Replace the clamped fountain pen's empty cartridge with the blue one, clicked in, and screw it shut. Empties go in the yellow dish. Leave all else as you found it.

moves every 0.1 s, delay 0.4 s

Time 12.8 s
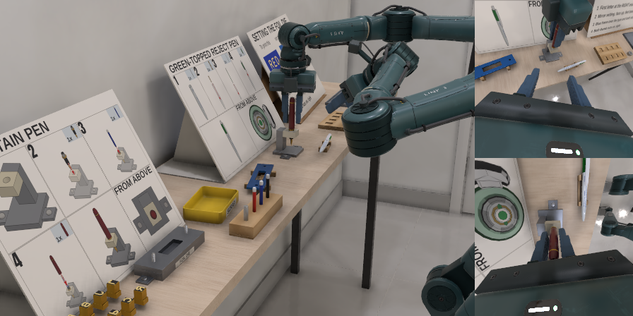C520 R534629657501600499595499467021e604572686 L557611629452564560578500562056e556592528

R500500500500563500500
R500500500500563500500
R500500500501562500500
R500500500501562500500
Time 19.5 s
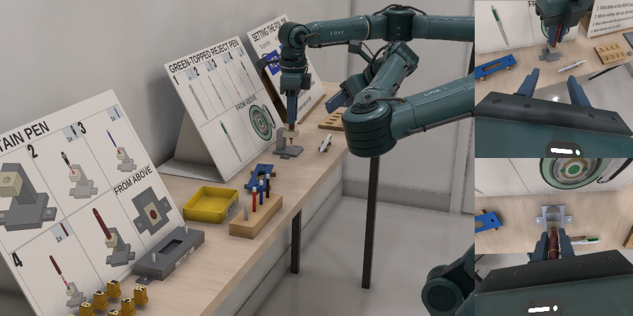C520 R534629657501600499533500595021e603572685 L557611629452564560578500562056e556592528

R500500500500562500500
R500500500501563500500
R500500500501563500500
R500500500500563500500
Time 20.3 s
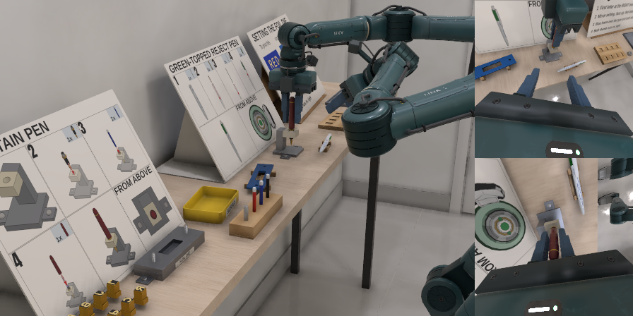C520 R534629657501600500585499447021e603572685 L557611629452564560578500562056e556592528

R500500500501562500500
R500500500501562500500
R500500499500563500500
R500500500500563500500
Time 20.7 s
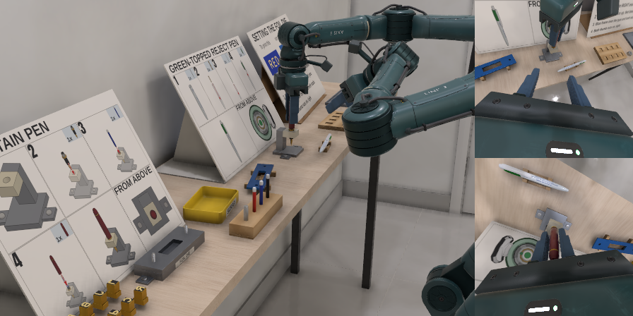C520 R534629657501600499511499401021e603572685 L557611629452564560578500562056e556592528

R500500500500563500500
R500500500500562500500
R500500500500562500500e499496500
R500500501501563500500
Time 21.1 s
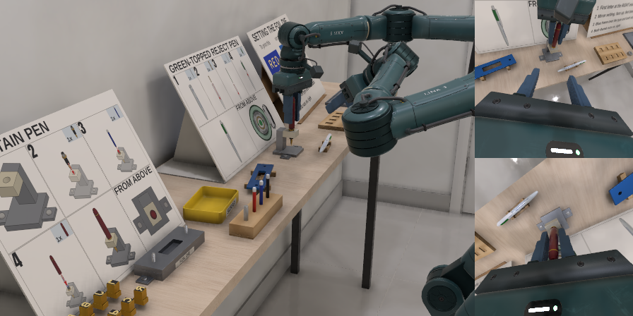C520 R534629657501600499429500430021e603572685 L557611629452564560578500562056e556592528

R500499500501563500500
R500500499500558500497
R500500500500538500496
hold
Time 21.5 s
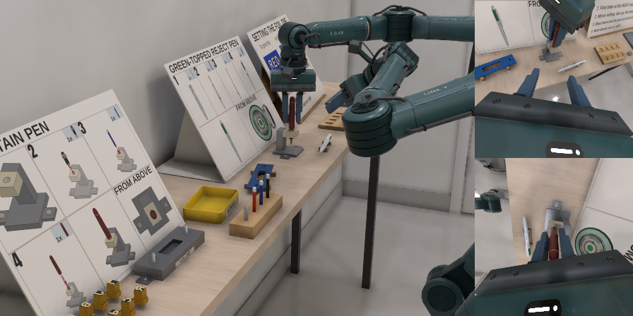C520 R534629657501600499401501512021e604572686 L557611629452564560578500562056e556592528

R500500500500502500497
hold
hold
hold
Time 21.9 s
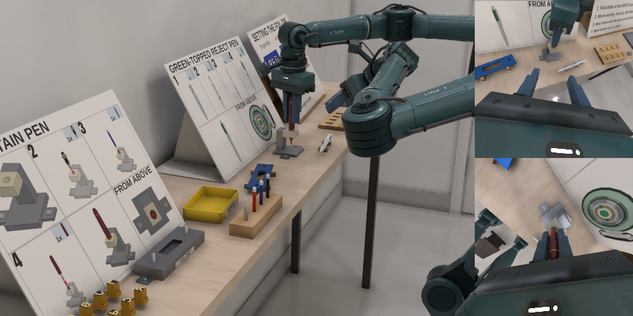C520 R534628657501600500436501577017e603571685 L557611629452564560578500562056e556592528

hold
R500500500500475500500
R500500500499450500500
R500500500499439500500
R500500500500438500500
R500500500500437500500
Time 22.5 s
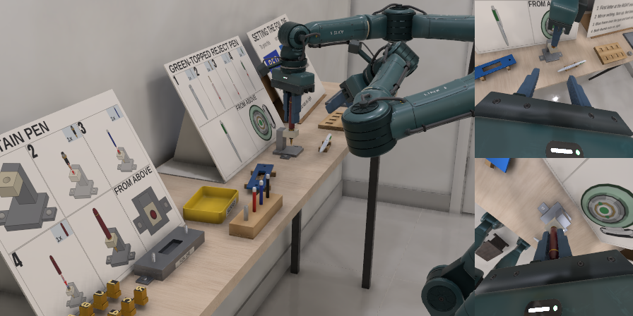C520 R534628657501600500438501578015e603571685 L557611629452564560578500562056e556592528

R500500500500437500500
R500500500500438500500
R500500500500438500500
R500500500500437500500
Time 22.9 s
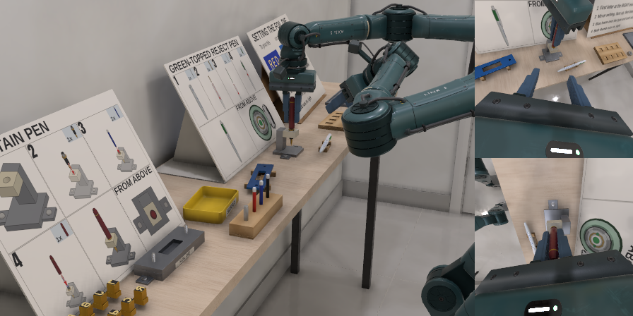C520 R534628657501600499401501512015e603571686 L557611629452564560578500562056e556592528

R500500500500437500500
R500500500500437500500
R500500500500437500500
R500500500500438499500
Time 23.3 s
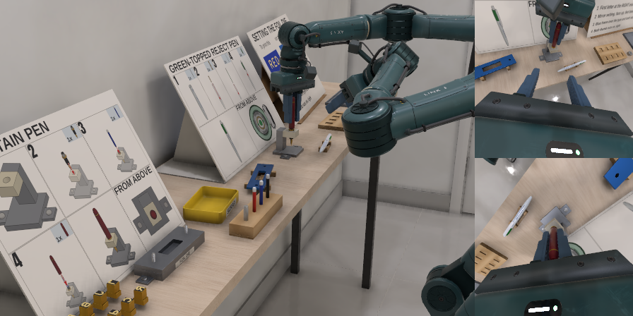C520 R534628657501600500429500430015e603571685 L557611629452564560578500562056e556592528

R500500500500438499500
R500500500499437500500
R500500500499437500500
R500500500500438500500
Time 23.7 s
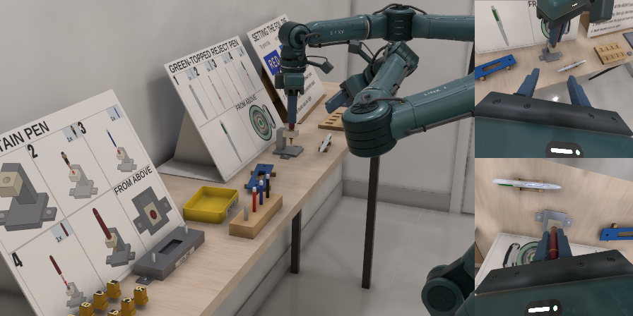C520 R534628657500600500512500401015e604571686 L557611629452564560578500562056e556592528

R500500500500438500500
R500500500500437500500
R500500500500437500500
R500500500500438500500
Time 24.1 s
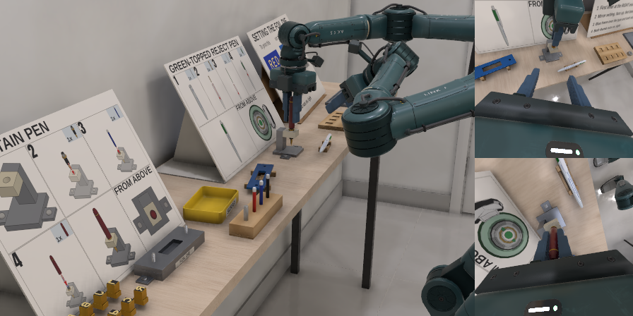C520 R534628657501600499585499447015e604571686 L557611629452564560578500562056e556592528

R500500500500438500500
R500500500500437499500
R500500500500437499500
R500500500500437500500
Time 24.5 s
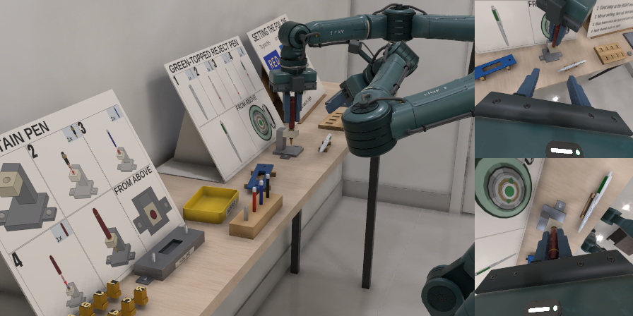C520 R534628657500600500594500534015e604571686 L557611629452564560578500562056e556592528

R500500500500442500500
R500500500500462500500
hold
hold
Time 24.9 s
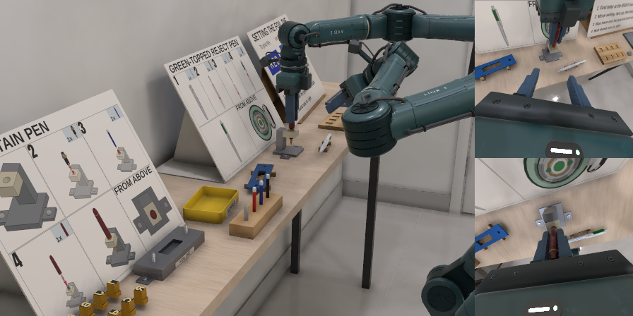C520 R534628657501600500532500595015e603571685 L557611629452564560578500562056e556592528

R500500500500500500500
hold
hold
R500500500500500500506
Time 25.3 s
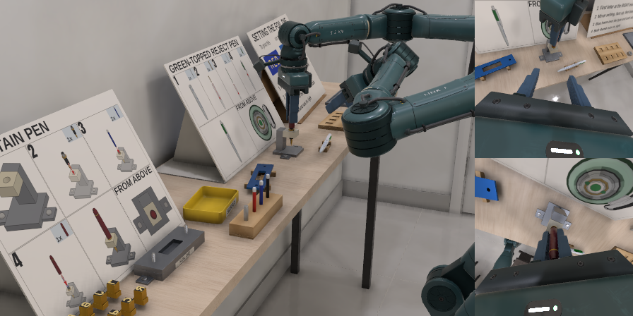C520 R534628657500600500477501597015e604571686 L557611629452564560578500562056e556592528

hold
hold
hold
R500500500500504500500
R500500500500525500500
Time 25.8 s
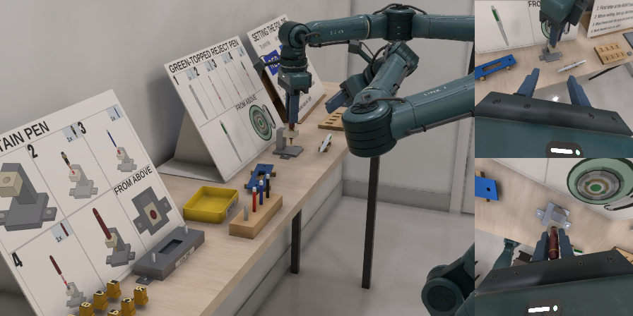C520 R534628657500600500477501597021e604571686 L557611629452564560578500562056e556592528

R500500500500548500500
R500500500500560500500
R500500500500562500500
R500501500500563500500
R500501500500563500500
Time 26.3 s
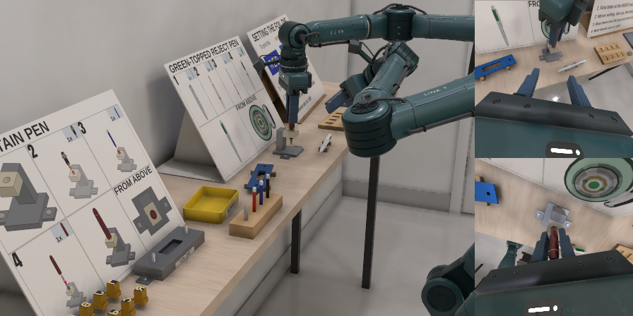C520 R534628657500600500490501600021e604571686 L557611629452564560578500562056e556592528

R500500500500563500500
R500499500500562500500
R500500500500562500500
R500500500500563500500
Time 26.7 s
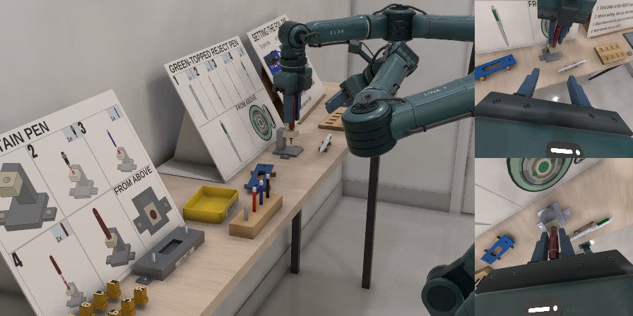C520 R534628657501600499570500571021e603571685 L557611629452564560578500562056e556592528

R500500500500563500500
R500500500500563500500
R500500500501562500500
R500500500501562500500
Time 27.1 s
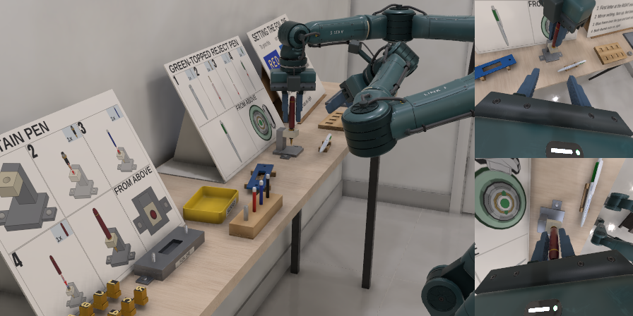C520 R534628657501600499599499489021e603572685 L557611629452564560578500562056e556592528

R500500500500562500500
R500500500500563500500
R500500500500563500500e501496501
R500500499501563500500
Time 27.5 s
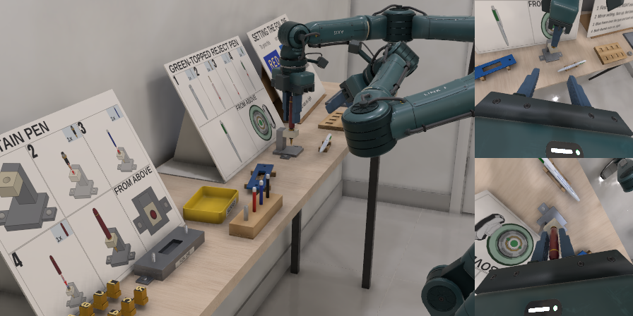C520 R534628657501600499553499415021e603572685 L557611629452564560578500562056e556592528

R500500500501563500500
R500500500500562500500
R500500500500562500500
R500500500500563500500
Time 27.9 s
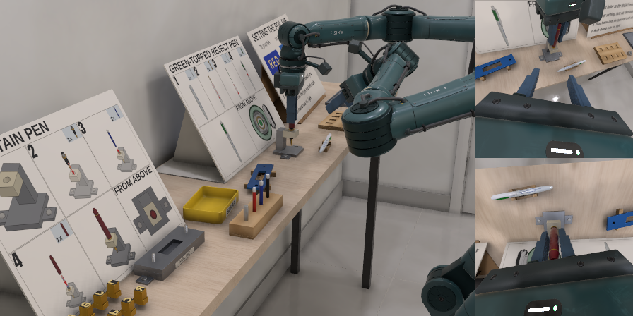C520 R534628657501600499467499406021e603572685 L557611629452564560578500562056e556592528

R500500500500563500500
R500500500500562500500
R500500500501562500500
R500500500501559500497
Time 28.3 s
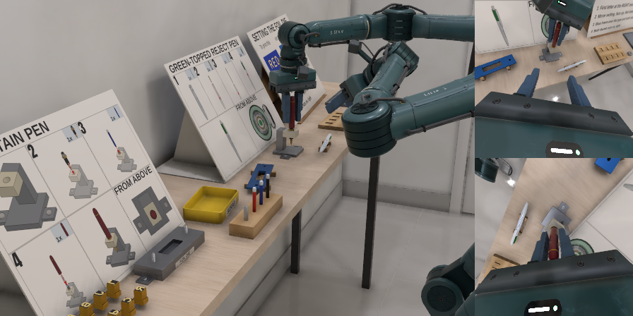C520 R534628657501600499410500457021e603571685 L557611629452564560578500562056e556592528

R500500500500538500500
hold
R500500500500502500497
hold
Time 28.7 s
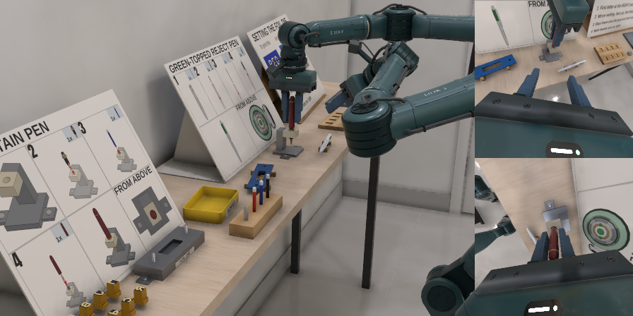C520 R534628657501600499416501554021e603571685 L557611629452564560578500562056e556592528

R500500500500500500497
hold
hold
R500500500500500500496
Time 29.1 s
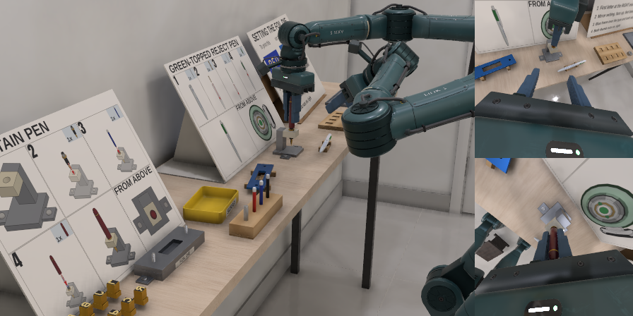C520 R534628657501600499438501579015e603571685 L557611629452564560578500562056e556592528

R500500500500500500509
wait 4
R500500500500475500500
R500500500500450500500
R500500500500438500500
R500500500500438500500
R500500500500438500500
R500500500500437500500
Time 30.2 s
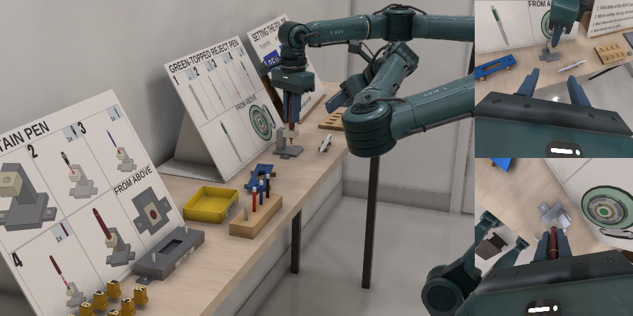C520 R534628657501600499429501571015e603571685 L557611629452564560578500562056e556592528

R500500500500437500500
R500500500500437500500
R500500500500438500500
R500500500499438500500
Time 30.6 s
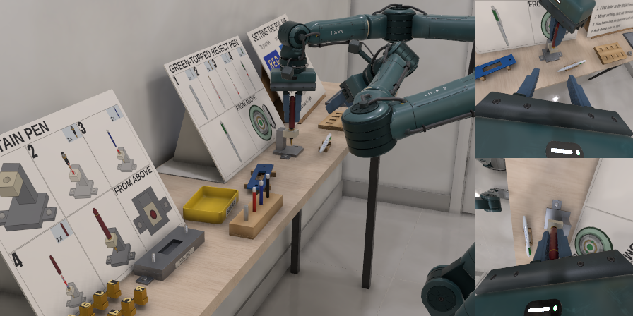C520 R534628657501600500400501501015e603571685 L557611629452564560578500562056e556592528

R500500500499437500500
R500500500500437500500
R500500500500437500500
R500500500500438500500
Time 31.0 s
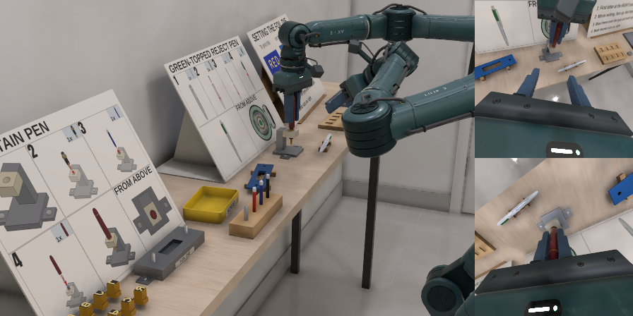C520 R534628657500600500447500415015e604571686 L557611629452564560578500562056e556592528

R500500500500438500500
R500500500500437500500
R500500500500437500500
R500500500500437500500
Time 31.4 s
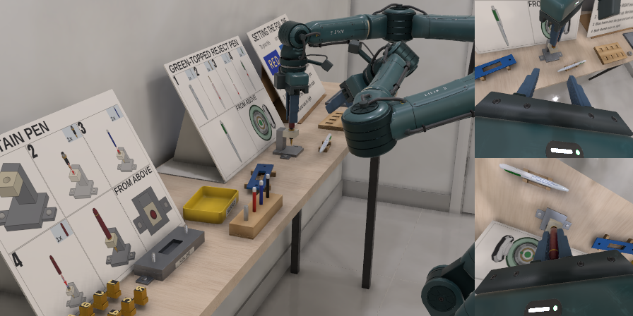C520 R534628657500600499533499406015e604571686 L557611629452564560578500562056e556592528

R500500500500437500500
R500500500500437499500
R500500500500438499500
R500499500500438500500
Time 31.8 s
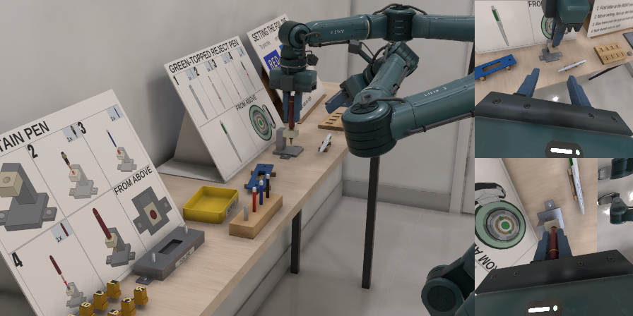C520 R534628657500600499595500467015e604571686 L557611629452564560578500562056e556592528

R500499500500437500500
R500499500500437500500
R500499500500438500500
R500499500500442500500
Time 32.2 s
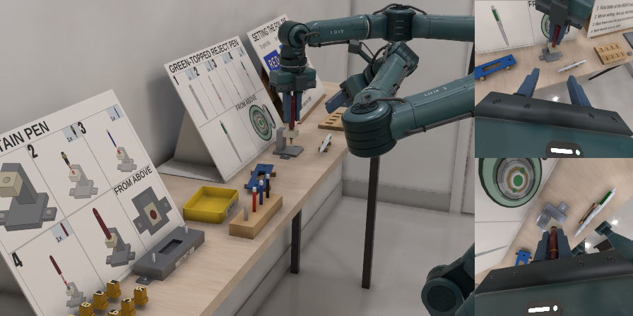C520 R534628657501600499584500554015e603571685 L557611629452564560578500562056e556592528

R500499500500462500500
hold
hold
R500500500500500500500
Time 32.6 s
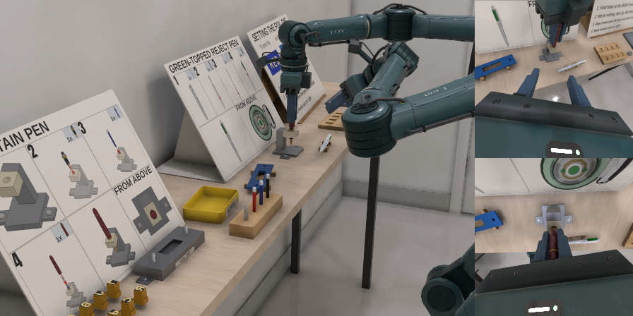C520 R534628657501600499521500598015e604571686 L557611629452564560578500562056e556592528

hold
R500499500
R500493500
R500485500 L499500501
R500475500 L497501504
R500468500 L493502508500500499500
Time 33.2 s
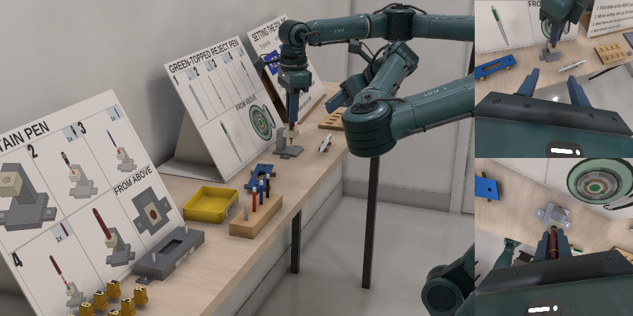C520 R534627657500600499477501597015e604571686 L557611629452564560578500562056e556592528

R501465501 L487503515499500499500
R504466503 L480503522498500499500
R515475513500501499500 L475505529498500498500
R526484525500502499500 L472506533498500498500
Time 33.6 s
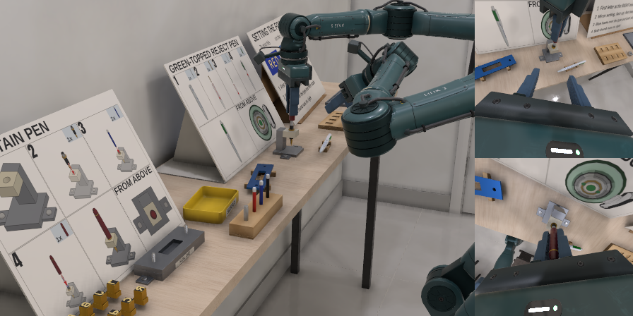C520 R534622657500600500477501597015e604568686 L556611629452564560578500562056e556592529

R537492536500503500500 L471506534497500498500
R543495540499503500500 L472506532
R542497537499503499500 L476507526499500499500
R535498531500502499500 L481508521499500499500
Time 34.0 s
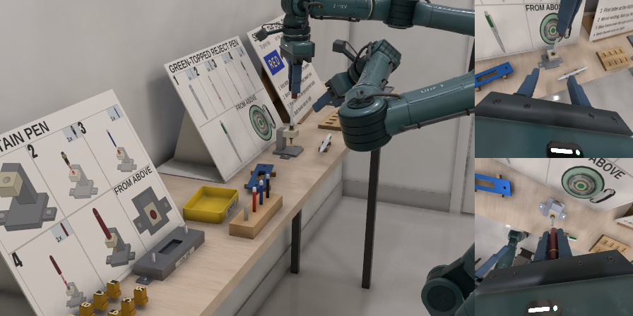C520 R537608659500600500477500597015e605562688 L548613638453566558578500563056e555591535

R524499522 L487508514
R515499514500501500500 L493506509
R508500506 L497504504
R503500502
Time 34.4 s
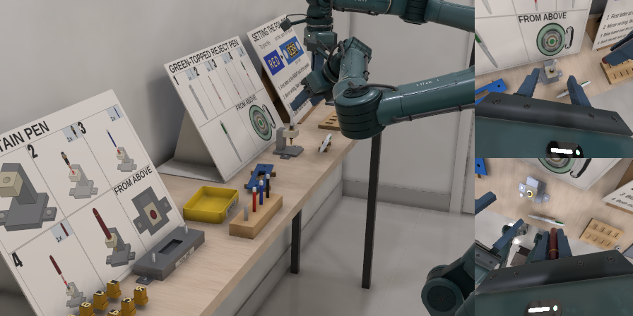C520 R553606675500600499482501598015e621562705 L537615651455569556578500563056e555590547

L500501500
hold
R500500500
hold
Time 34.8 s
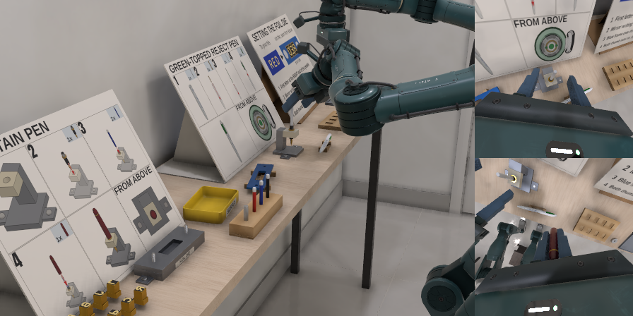C520 R561605681500600499483501599015e629562710 L533618655455570556578500563056e556590551

L499501501500500500464
L497505504
L495510508
L492513511
L491514512
L492513510
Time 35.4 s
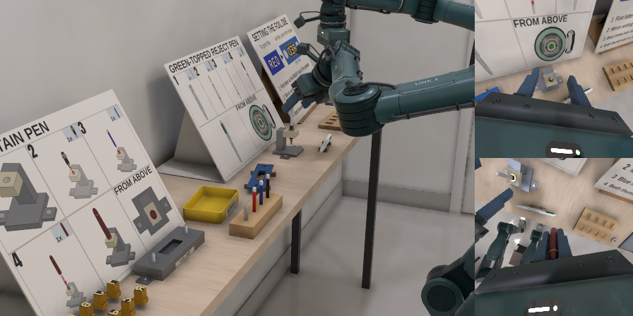C520 R561605681500600499483501599015e629562710 L533618655455570556578500563056e556590551

L495510508
L497505504
hold
L500500500
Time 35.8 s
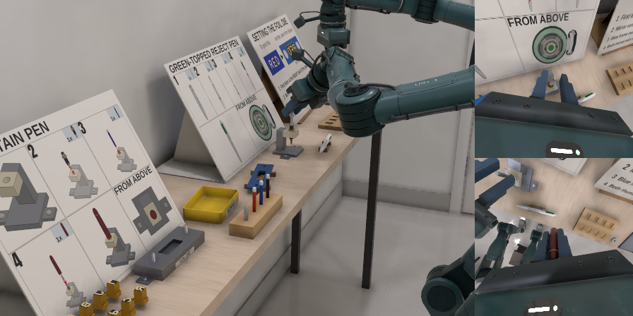C520 R561605681500600499483501599015e629562710 L530623659455570556578500563020e557592554

L500500500500500500480
hold
hold
hold
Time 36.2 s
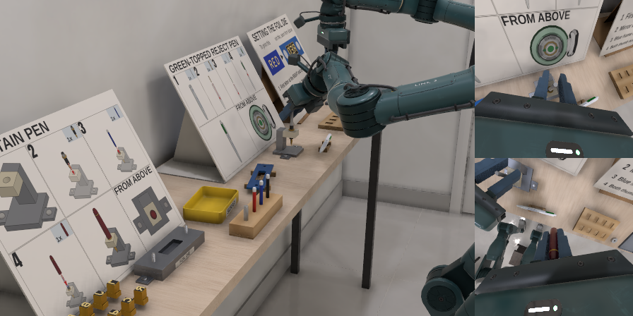C520 R561605681500600499483501599015e629562710 L528625661455570556578500563020e558593556

hold
hold
L500498500
L500495500
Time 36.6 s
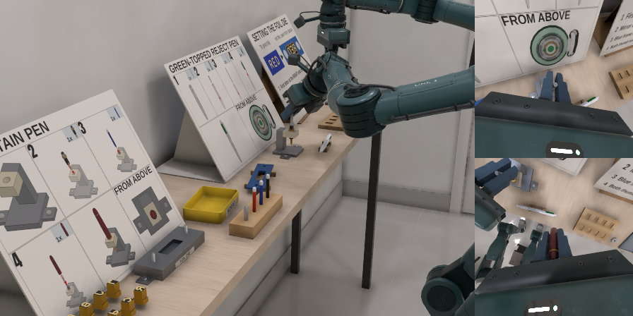C520 R561605681500600499483501599015e629562710 L528626661455570556578500563006e558593556

L500490500
L500485500
L500483500
L500488500
L500493500
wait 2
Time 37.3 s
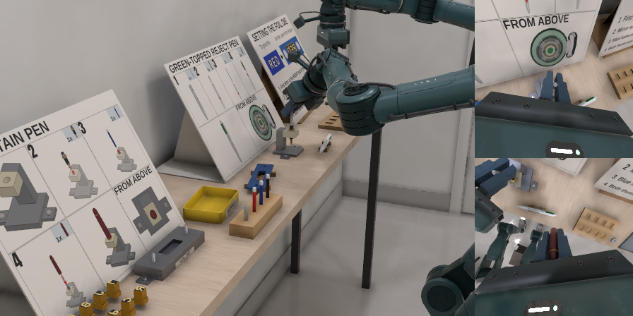C520 R561605681500600499483501599015e629562710 L528622661455570556578500563006e558591557

hold
hold
L499494499
L497487495
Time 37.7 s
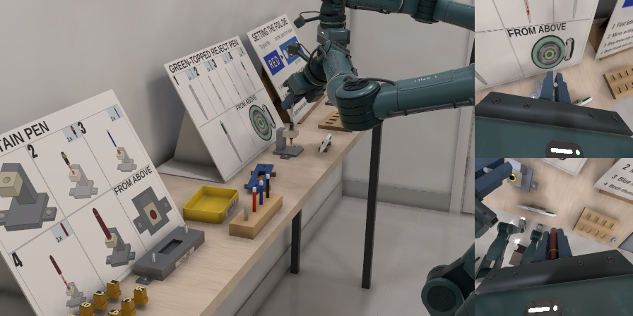C520 R561605681500600499483501599015e629562710 L528619661455570556578500563006e557589557

L490486482499495496500
L483492468499489491500
L475500453498483486500
L471507443497479483500
L468510438496476483500
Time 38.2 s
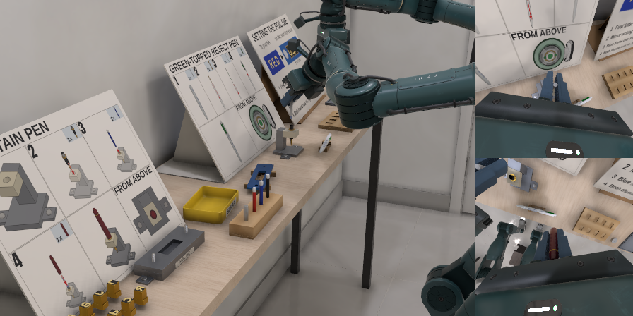C520 R561605681500600499483501599015e629562710 L527616660455570556578500563006e557588556

L468511438496475484500
L468510438496474485500
L468510437495474486500
L469509437495473488500
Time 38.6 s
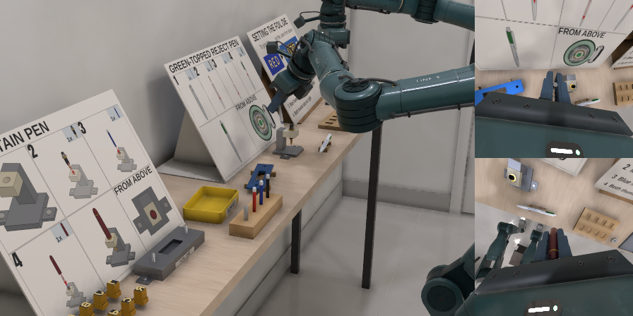C520 R561605681500600499483501599015e629562711 L517616639458580542557487581006e554587546

L469509437494473490500
L469509438494472491500
L469509438493472492500
L469509438493472493500
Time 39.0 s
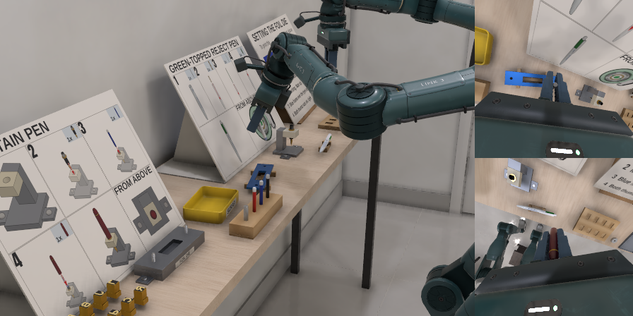C520 R561605681500600499483501599015e629562711 L504620613464590523521484597006e554586535

L471510441493474495500
L477516452494479497500
L483522466496486498500
L490523482
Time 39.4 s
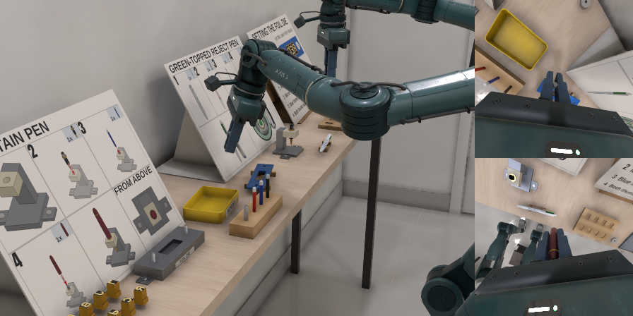C520 R561605681500600499483501599015e629562711 L491623587471596502479492597006e554585529

L496518493499498500500
L500510499499500501500
hold
hold
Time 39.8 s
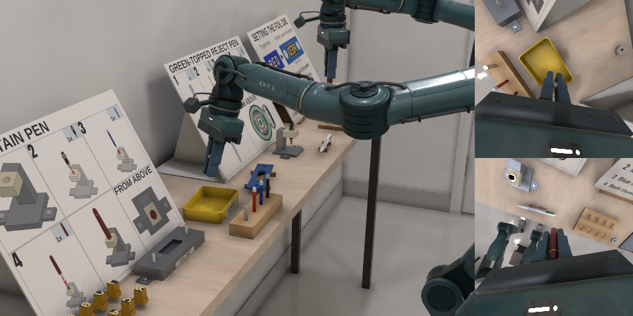C520 R561605681500600499483501599015e629562711 L482631569478597489453500588006e554584530

hold
L500504497
L501509493
L501513493
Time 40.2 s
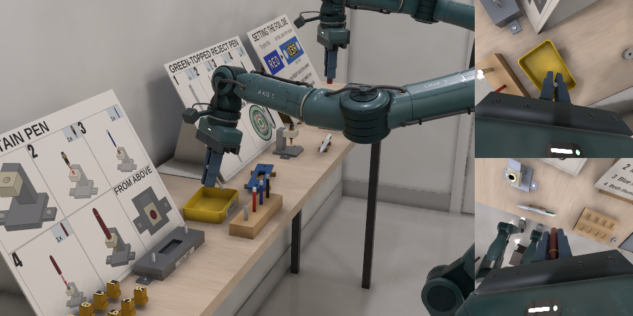C520 R561605681500600499483501599015e629562710 L482634568477597488453500588006e554586530

L501515496
L500514499
L500512500500500500518
L500507501
L501503500
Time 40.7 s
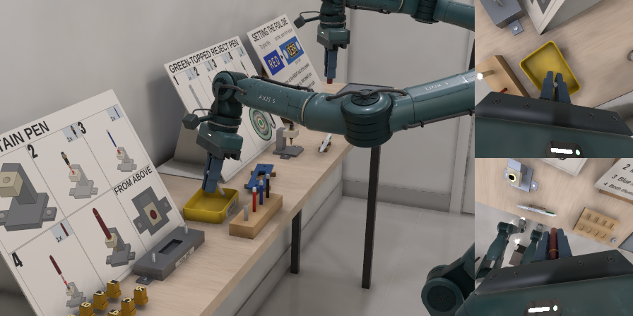C520 R561605681500600499483501599015e629562710 L482637566477597488453500588006e555588528

hold
hold
hold
hold
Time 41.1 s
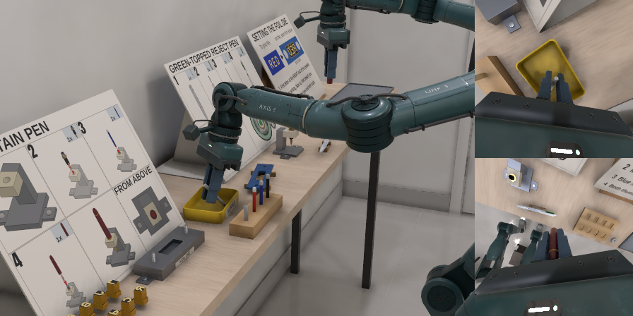C520 R561605681500600499483501599015e629562710 L482642566477597488453500588015e555590528

L499494500
L499486500
L500476500
L501469500500500500494
